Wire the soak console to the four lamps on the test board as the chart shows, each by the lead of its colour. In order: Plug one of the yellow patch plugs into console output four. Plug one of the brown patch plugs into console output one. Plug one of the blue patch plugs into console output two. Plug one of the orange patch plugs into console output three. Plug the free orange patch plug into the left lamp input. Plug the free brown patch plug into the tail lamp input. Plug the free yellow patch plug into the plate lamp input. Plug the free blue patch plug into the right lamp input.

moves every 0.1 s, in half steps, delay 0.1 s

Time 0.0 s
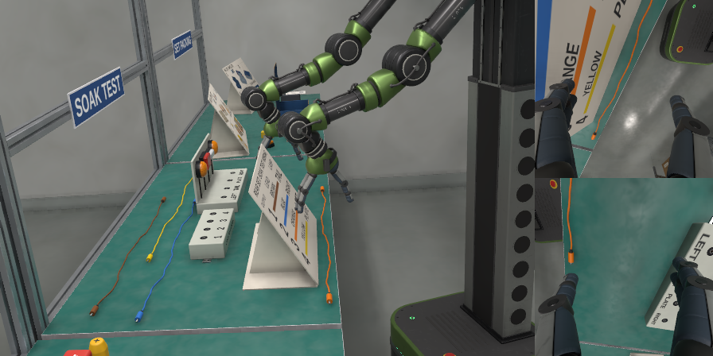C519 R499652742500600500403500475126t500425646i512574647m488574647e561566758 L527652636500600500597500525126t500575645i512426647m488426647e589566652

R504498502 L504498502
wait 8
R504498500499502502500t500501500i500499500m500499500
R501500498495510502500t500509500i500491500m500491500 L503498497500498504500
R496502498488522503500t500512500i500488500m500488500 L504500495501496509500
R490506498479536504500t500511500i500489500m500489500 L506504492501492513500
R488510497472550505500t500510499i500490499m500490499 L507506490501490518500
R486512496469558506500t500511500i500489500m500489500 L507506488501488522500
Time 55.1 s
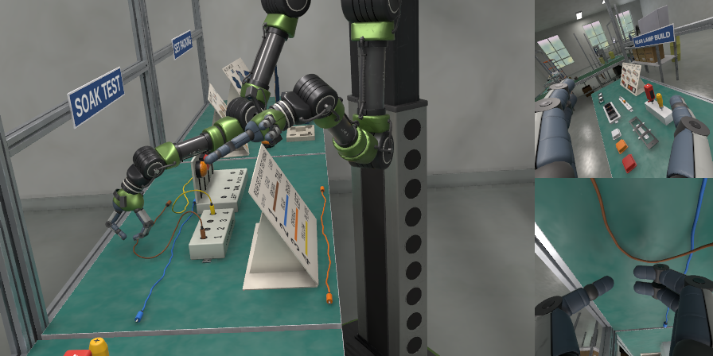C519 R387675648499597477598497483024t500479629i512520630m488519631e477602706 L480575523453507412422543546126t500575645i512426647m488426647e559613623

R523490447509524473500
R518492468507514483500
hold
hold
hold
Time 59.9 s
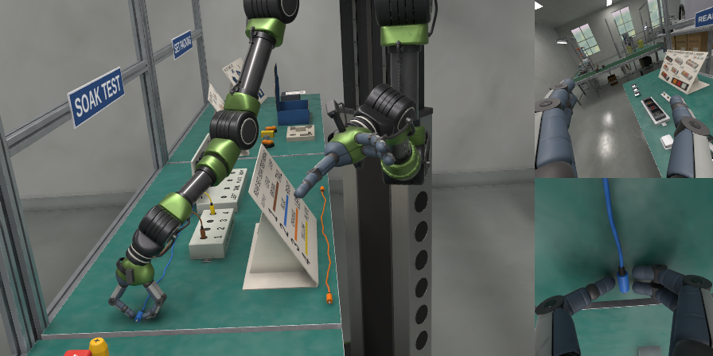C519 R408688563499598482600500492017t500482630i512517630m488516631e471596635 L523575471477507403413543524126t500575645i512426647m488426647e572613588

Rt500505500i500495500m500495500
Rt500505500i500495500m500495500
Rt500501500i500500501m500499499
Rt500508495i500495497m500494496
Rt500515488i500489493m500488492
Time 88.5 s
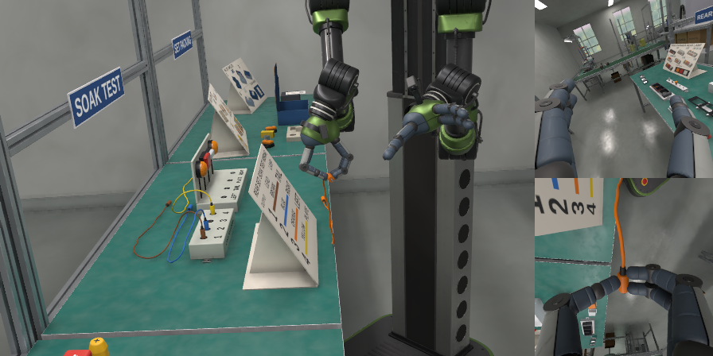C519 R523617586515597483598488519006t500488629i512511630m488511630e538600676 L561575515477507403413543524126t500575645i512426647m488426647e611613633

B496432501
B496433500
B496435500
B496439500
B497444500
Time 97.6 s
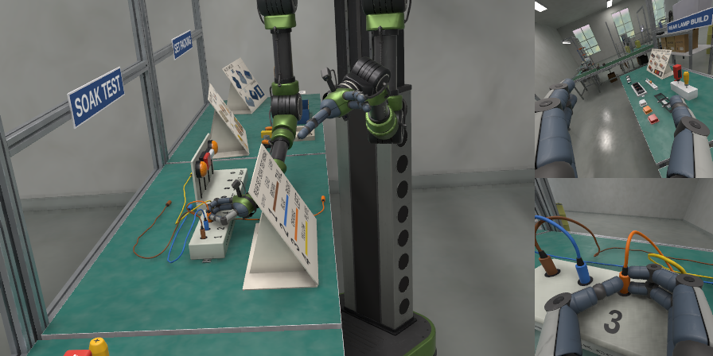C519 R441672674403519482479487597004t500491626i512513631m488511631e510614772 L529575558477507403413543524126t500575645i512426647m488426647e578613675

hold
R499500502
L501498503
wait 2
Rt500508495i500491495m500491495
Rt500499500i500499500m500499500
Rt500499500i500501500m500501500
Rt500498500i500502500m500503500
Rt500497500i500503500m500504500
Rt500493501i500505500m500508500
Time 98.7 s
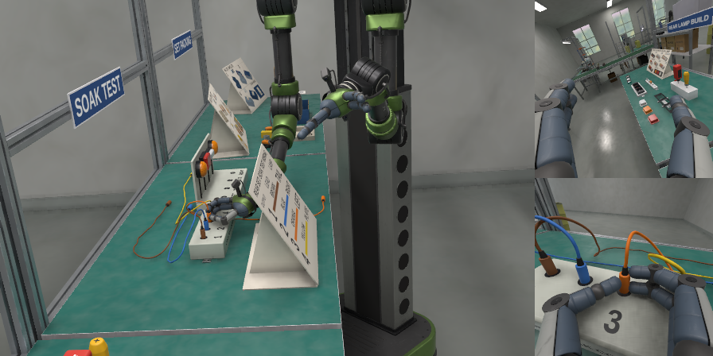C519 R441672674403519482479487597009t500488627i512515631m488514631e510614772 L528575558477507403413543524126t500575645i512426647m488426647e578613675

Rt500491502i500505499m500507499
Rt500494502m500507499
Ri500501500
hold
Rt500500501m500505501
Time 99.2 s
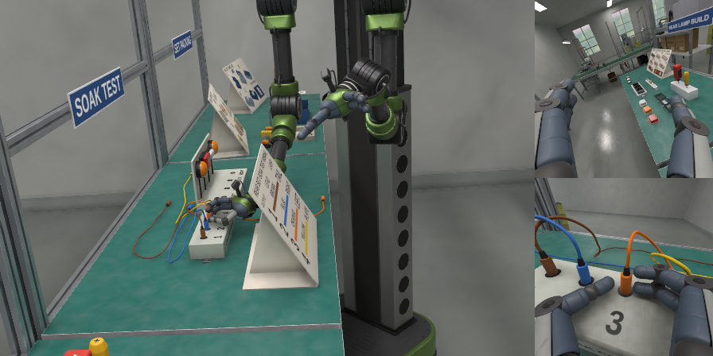C519 R441672674403519482480487597022t500480629i512520630m488519629e510614772 L529576558477507403413543524126t500575645i512426647m488426647e578613675

hold
Rm500505502
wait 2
R514494508500492500500m500504502
R531490515500482500500
R559480529501466498500
R581472545502456494500
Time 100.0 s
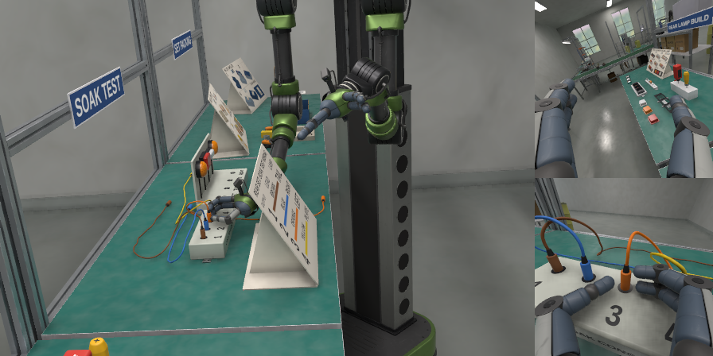C519 R445671675405519474472487595024t500480630i512520631m488523632e511613778 L528576558477507403413543524126t500575645i512426647m488426647e578613675

R581470556506460492500m500498500
R567474558507468488500m500497499
R551478559508478486500m500497499
R545482558510482487500m500498499
R547484559511482485500
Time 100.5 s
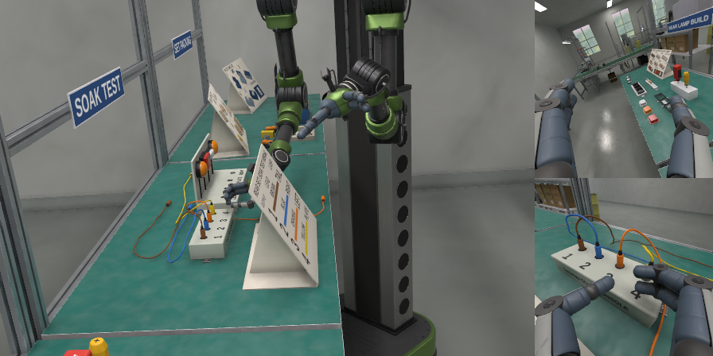C519 R458666685415528456451486586023t500480630i512520631m488521631e516609797 L528575558477507403413543524126t500575645i512426647m488426647e578613675

R554486562514478482500
R563488566517476479500
R573492568522474474500
R584498568528470469500
R592506565534468465500
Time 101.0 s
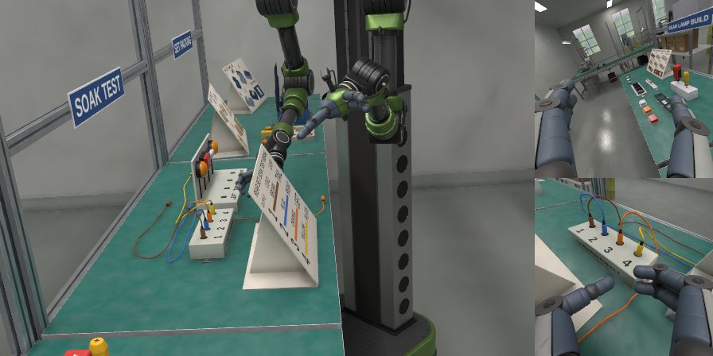C519 R470664699428546447435485575023t500480630i512520631m488520631e524601813 L528575558477507403413543524126t500575645i512426647m488426647e578613675

R597512558540466462500
R597516552542466461500
R597518547544468462500
R596520545546468463500
R595520542550470465500
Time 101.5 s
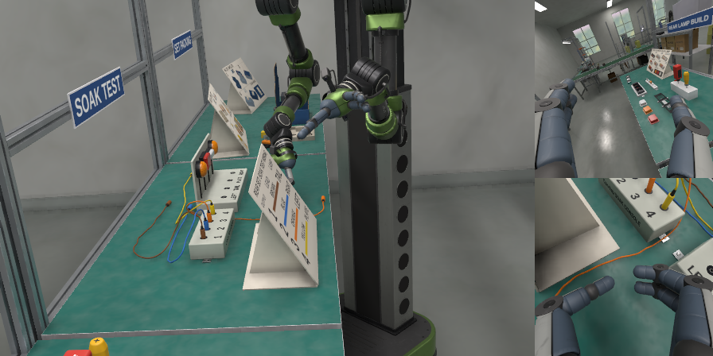C519 R493669711460579453414486550023t500480630i512520631m488520631e529593822 L529575558477507403413543524126t500575645i512426647m488426647e578613675

R595518542551470467500
R595516542553472468500
R595514542554472471500
R597514543555472471500
R597512543557472474500
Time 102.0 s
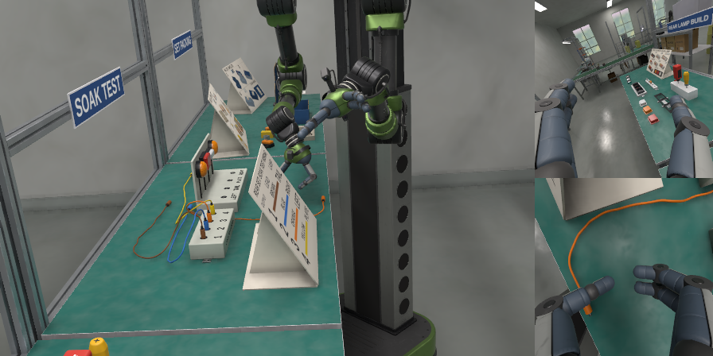C519 R514672721487597482404492527023t500480630i512520631m488520631e516598820 L528575558477507403413543524126t500575645i512426647m488426647e578613675

R594510540554476475500
R586508534548478479500
R569506527539482484500
R552504520531486489500
R531502513518492493500
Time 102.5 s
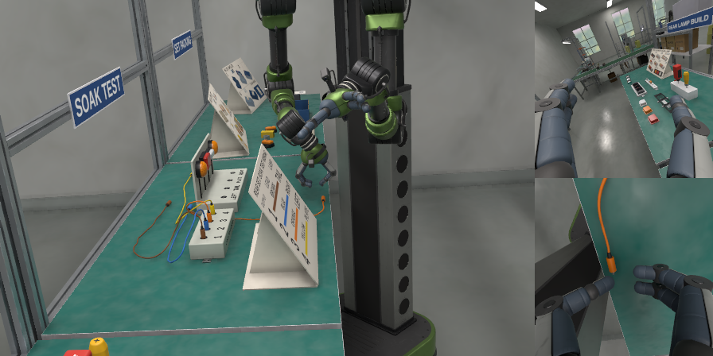C519 R530674729500599514401499510023t500480630i512520631m488520631e505604809 L528575558477507403413543524126t500575645i512426647m488426647e578613675

hold
hold
hold
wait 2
R503500499
R503502497
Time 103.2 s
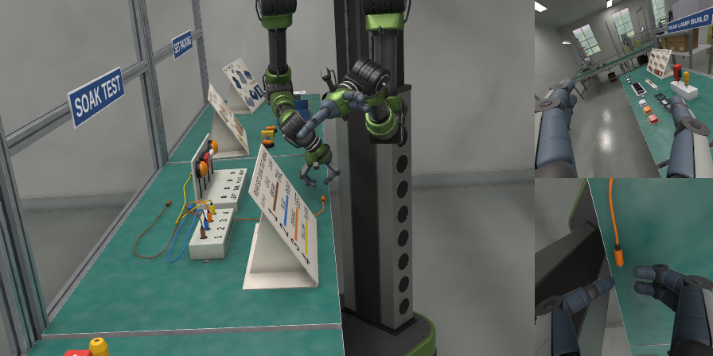C519 R532674730502598518400500509023t500480630i512520631m488520631e504605807 L528575558477507403413543524126t500575645i512426647m488426647e578613675

hold
R503500499
hold
hold
R504516500
R506534496
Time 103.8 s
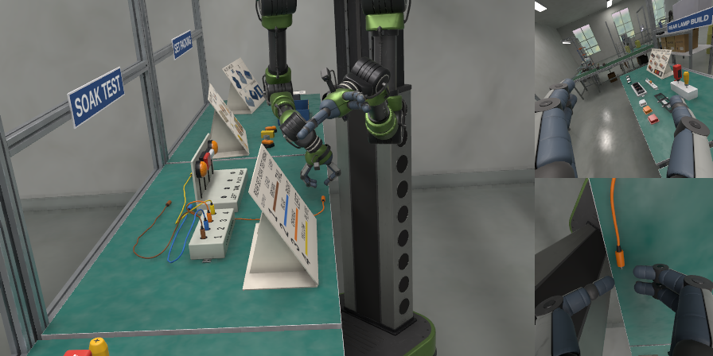C519 R532674730502598517400500509023t500480630i512520631m488520631e504606806 L528575558477507403413543524126t500575645i512426647m488426647e578613675

R509546495
R508550492
R506548496
R503546499
R502538501
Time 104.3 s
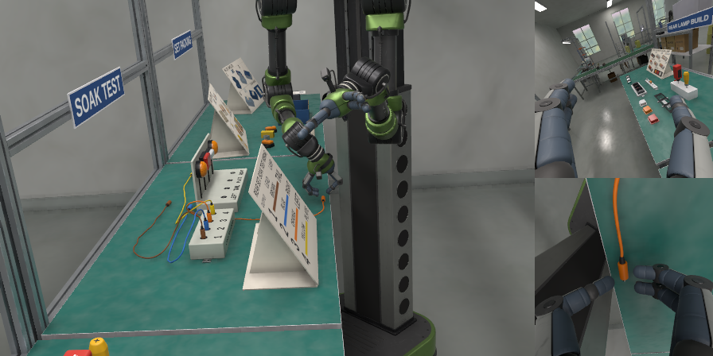C519 R534684729502598518400500509023t500480630i512520631m488520631e504607803 L528575558477507403413543524126t500575645i512426647m488426647e578613675

R501528503
R501516503
hold
hold
hold
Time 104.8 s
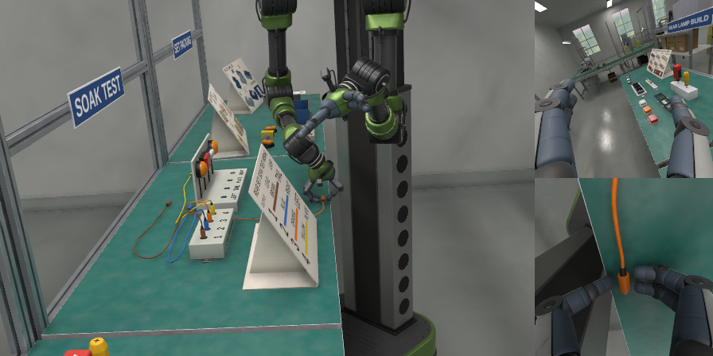C519 R534688728502599517400500509023t500480629i512520630m488520631e504607802 L528575558477507403413543524126t500575645i512426647m488426647e578613675

Rt500505500i500495501m500495500
hold
Rm500495500
Rt500505501i500496501m500495500
Ri500496501m500495500
Rt500504501i500496501m500495500
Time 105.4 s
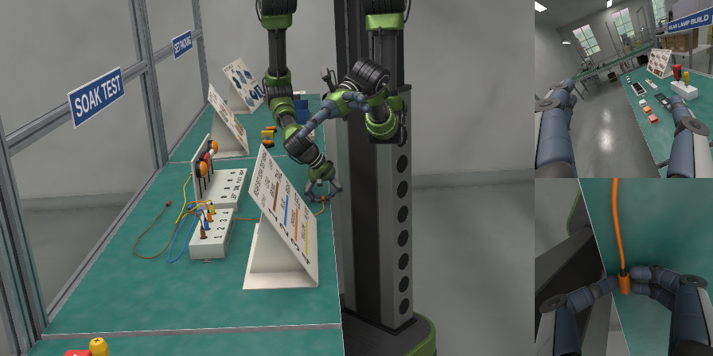C519 R534688728502599517400500509011t500486629i512514630m488514631e504607802 L528575558477507403413543524126t500575645i512426647m488426647e578613675

Rt500501500i500499500m500499500
R498506504t500508494i500495497m500494496
Rt500516488i500489493m500488492
Rt500520484i500485491m500484490
R499498502t500518487
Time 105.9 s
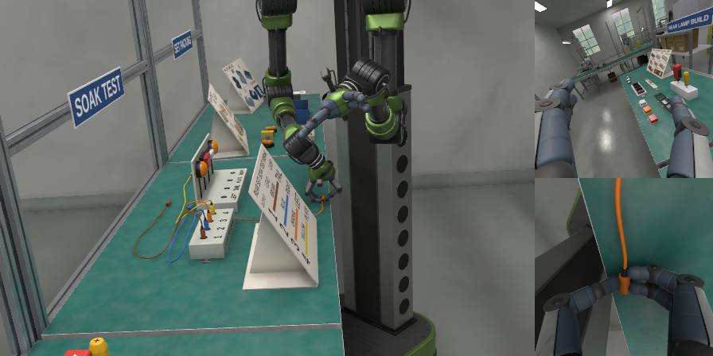C519 R534689728502599517400500509006t500489627i512512629m488512630e504607802 L528575558477507403413543524126t500575645i512426647m488426647e578613675

R500490500i500485492
R498476499
R497462497t500513491i500487493m500486492
R496454494t500511494i500489495m500489494
R496450494
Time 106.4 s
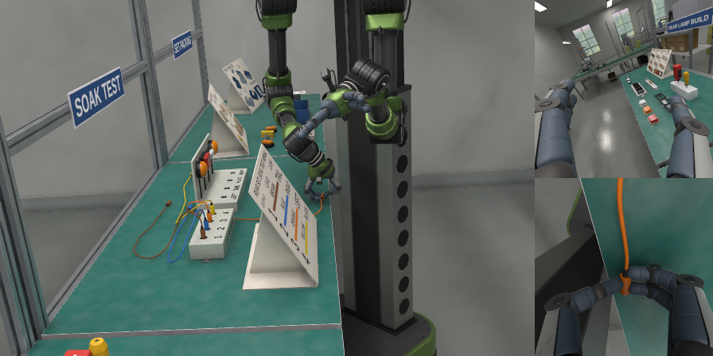C519 R533684728502598517400500509004t500491626i512513630m488512630e504607803 L528575558477507403413543524126t500575645i512426647m488426647e578613675

R498458495
R499474497
R500488500
hold
hold
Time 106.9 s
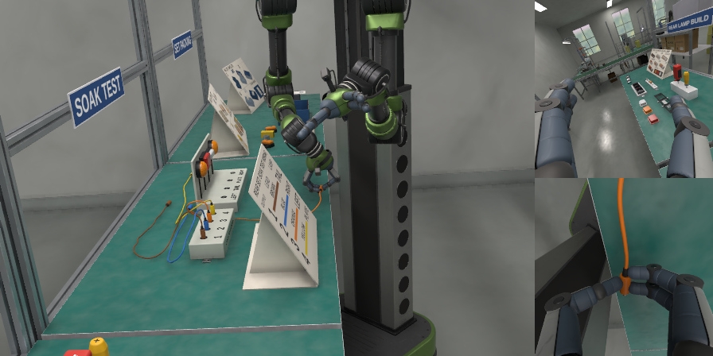C519 R533678727502598517400500509005t500490627i512513630m488512631e504607803 L528575558477507403413543524126t500575645i512426647m488426647e578613675

hold
R481494499493506506500
R456488497486514513500
R422480493475524524500
R396474493467532532500
R382468492460538538500t500513491i500487493m500487492
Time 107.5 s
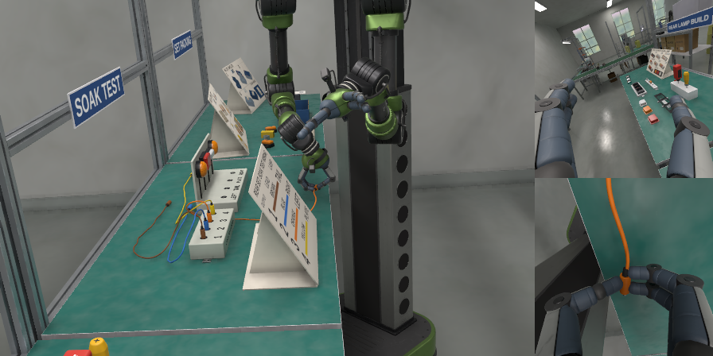C519 R524676726495600509402494518005t500490627i512513630m488512631e508604811 L528576558477507403413543524126t500575645i512426647m488426647e578613675

R376464491459540541500t500515489i500486491m500485491
R374462490458540543500t500517488i500484491m500483490
R374460490460538544500
R374460490459538546500
R375460493461538546500
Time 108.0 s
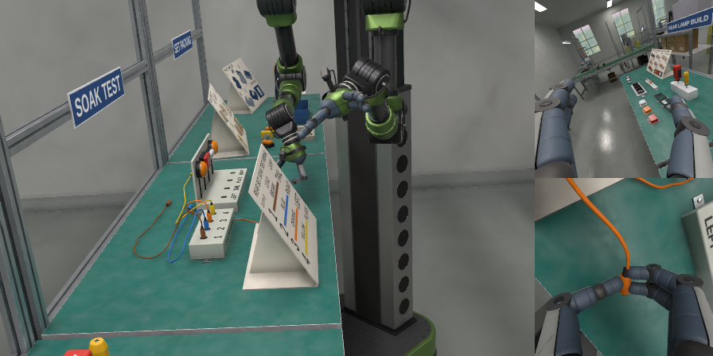C519 R498669722467593486416477549004t500491626i512512630m488512631e523595822 L528575558477507403413543524126t500575645i512426647m488426647e578613675

R376462496461538546500
R378466496461538546500
R380470497461538546500
R383478500463538547500
R387490505463538547500
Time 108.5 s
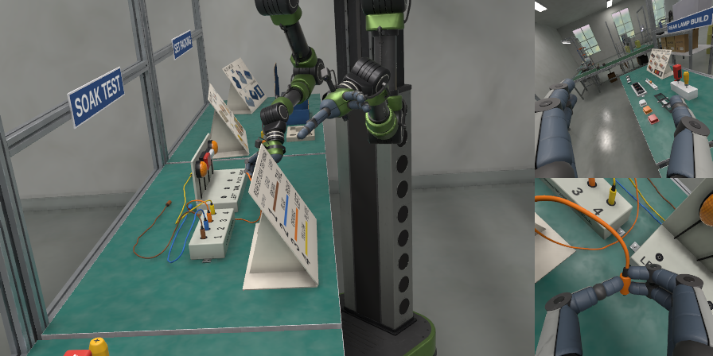C519 R471661720434572476442472576004t500491626i512512630m488512631e538593820 L528575558477507403413543524126t500575645i512426647m488426647e578613675

R393504511465538548500
R407522519465536546500
R424534526468532545500
R445542538471528544500
R461544546474526541500
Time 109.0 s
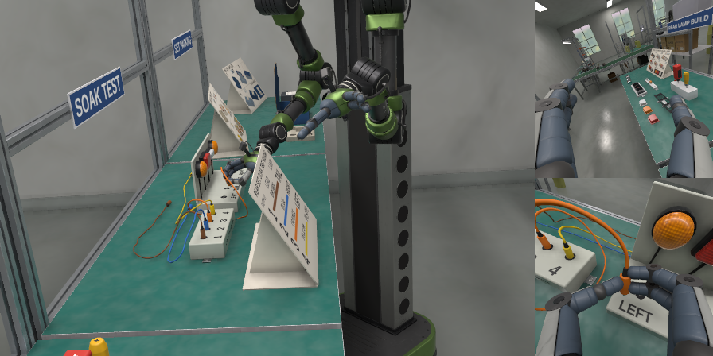C519 R451663723410540482472480594004t500491626i512512630m488512631e540597811 L528575558477507403413543524126t500575645i512426647m488426647e578613675

R478538547481520535500
R490528544487516527500t500515489i500485491m500484490
R497516529t500512492i500488493m500487492
R500508515496504509500t500511493i500488494m500488493
R500502506498502504500
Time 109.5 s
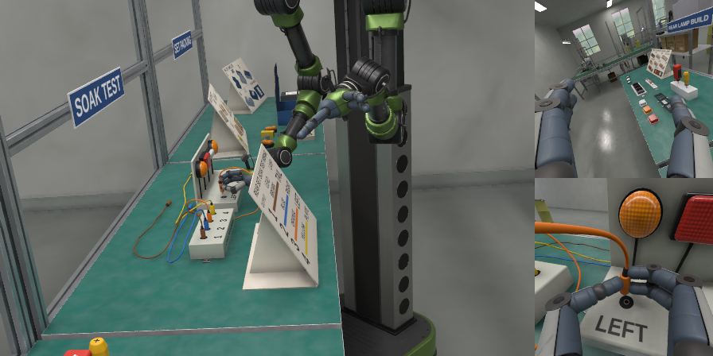C519 R447669731402519489487487598004t500491626i512512630m488512631e538600807 L528575558477507403413543524126t500575645i512426647m488426647e578613675

hold
hold
R500498500
hold
hold
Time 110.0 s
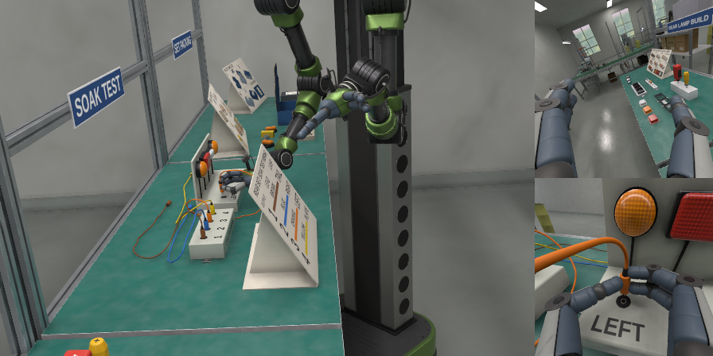C519 R446669732402518490488487598005t500491627i512513631m488512631e537600807 L528575558477507403413543524126t500575645i512426647m488426647e578613675

hold
hold
hold
R502502501
R504506502
R504512502
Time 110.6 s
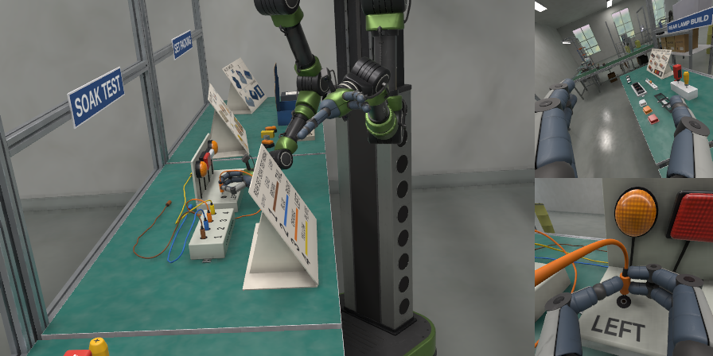C519 R447669732402518490487487598005t500491627i512513631m488512631e537600807 L528575558477507403413543524126t500575645i512426647m488426647e578613675

R502516501
R502518501
R502518501
R501516503
R501518503t500512493i500488493m500487493
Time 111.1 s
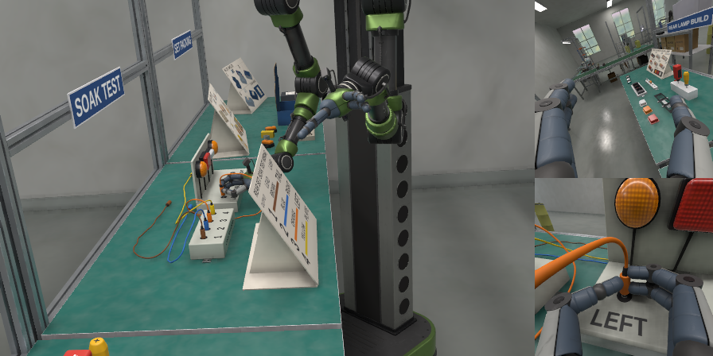C519 R447672732402518490488487598004t500491626i512512631m488512631e535601807 L528575558477507403413543524126t500575645i512426647m488426647e578613675

R501522503t500514491i500486492m500486492
R502524501t500516489i500484490m500484490
R501526503
R503526503
R501520503t500516489i500483490m500483490
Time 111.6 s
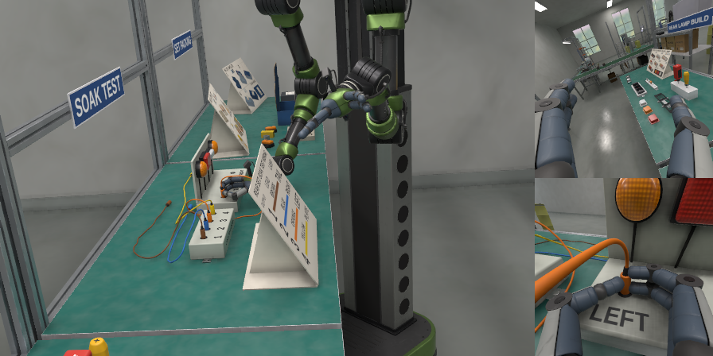C519 R447674731402517490488487598004t500492626i512513631m488512631e534602805 L529575558477507403413543524126t500575645i512426647m488426647e578613675

hold
hold
hold
R498506504
R497496503
R497494503
